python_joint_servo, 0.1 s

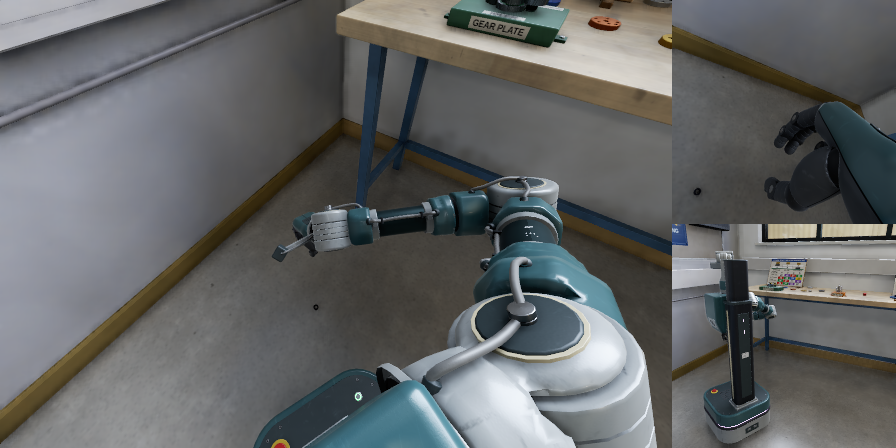R joints 45 58 -77 120 21 -65 73, 473 -160 473, 1 -1 -100, 100 1 1, 34, tips 15 22 124, 24 71 125, 6 72 125, -10 40 66, -21 39 60. Torso joints 371. Base. Head -30 54. Camera 115 -40 1082, 51 -29 -81, -50 -87 0
arm.servo_j([0.790, 1.004, -1.339, 2.087, 0.360, -1.141, 1.274])
arm.gripper.move(0.034)
arm.move_thumb(0.015, 0.022, 0.124)
arm.move_index(0.024, 0.071, 0.125)
arm.move_middle(0.006, 0.072, 0.125)
arm.move_ring(-0.010, 0.040, 0.066)
arm.move_little(-0.021, 0.039, 0.060)
torso.move(0.371)
base.move(0.000, 0.000, 0.000)
head.move(-0.524, 0.943)

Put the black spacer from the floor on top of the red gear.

arm.servo_j([0.800, 1.009, -1.339, 2.097, 0.370, -1.149, 1.272])
arm.move_thumb(0.014, 0.021, 0.124)
arm.move_index(0.024, 0.070, 0.125)
arm.move_little(-0.021, 0.039, 0.059)
torso.move(0.345)
head.move(-0.523, 0.943)
